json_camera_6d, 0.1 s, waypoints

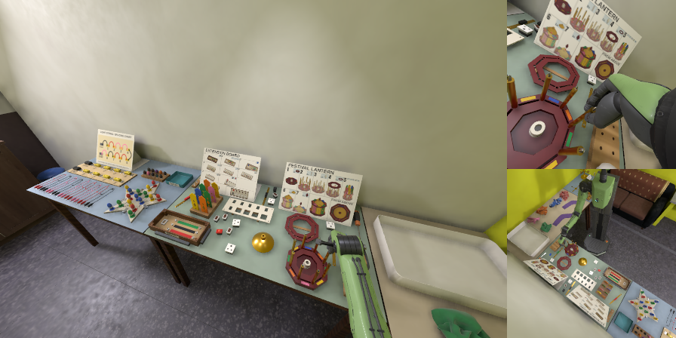R 329 343 720, 0 81 58, 45 -52 73, 2, tips 15 37 123, 24 54 125, 6 54 125, -10 43 56. Base. Camera 1609, 0 -82 -57
{"arm": {"position": [0.329, 0.343, 0.720], "rotation": [-0.891, -0.262, 0.371, 0.454, -0.517, 0.725], "gripper": 0.002, "thumb": [0.015, 0.037, 0.123], "index": [0.024, 0.054, 0.125], "middle": [0.006, 0.054, 0.125], "ring": [-0.010, 0.043, 0.056]}, "base": [0.000, 0.000, 0.000]}

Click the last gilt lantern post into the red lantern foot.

{"arm": {"position": [0.329, 0.340, 0.717], "rotation": [-0.888, -0.268, 0.374, 0.460, -0.508, 0.729], "gripper": 0.000, "thumb": [0.016, 0.052, 0.118], "index": [0.022, 0.046, 0.122], "middle": [0.006, 0.046, 0.121], "ring": [-0.010, 0.043, 0.056]}, "base": [0.000, 0.000, 0.000]}
